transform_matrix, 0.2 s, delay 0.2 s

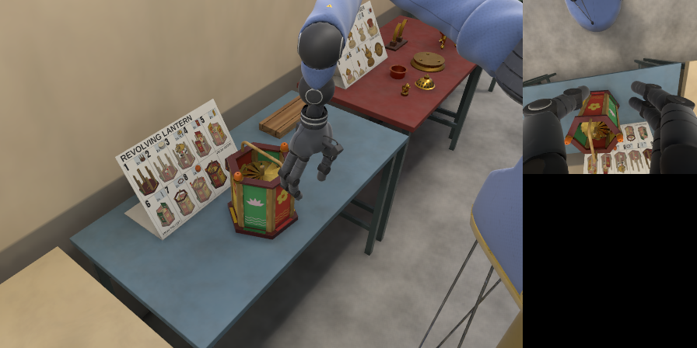R 461 -377 341, 0 0 -100, 85 53 0, 69, tips 0 -46 177, 15 45 178, -15 45 178. Base. Camera 665 435 1078, -8 -75 -65, -99 11 0
matrix: -0.531 0.848 0.000 0.461 0.848 0.531 0.003 -0.377 0.003 0.002 -1.000 0.341; gripper: 0.069; thumb: 0.000 -0.046 0.177; index: 0.015 0.045 0.178; middle: -0.015 0.045 0.178
base: 0.000 0.000 0.000

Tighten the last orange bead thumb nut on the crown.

done
